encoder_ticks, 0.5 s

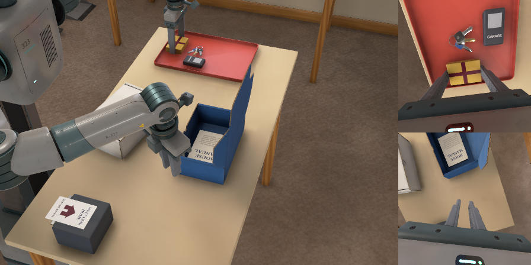R joints 105 45 -95 91 107 -88 -14, 646 -260 182, 0 17 -98, 86 -50 -9, 24. L joints 106 91 -113 127 85 -85 34, 385 500 19, -1 0 -100, -3 -100 0, 90. Torso joints 587. Base. Camera 967 -1016 1106, -22 68 -70, 95 30 -1
3238,2563,967,3078,3269,1045,1890,24,3255,3087,757,3489,3020,1086,2437,90,587,0,0,2048

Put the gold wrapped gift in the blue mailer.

3238,2563,967,3078,3270,1045,1889,24,3272,3090,783,3495,3042,1051,2438,87,587,0,0,2048
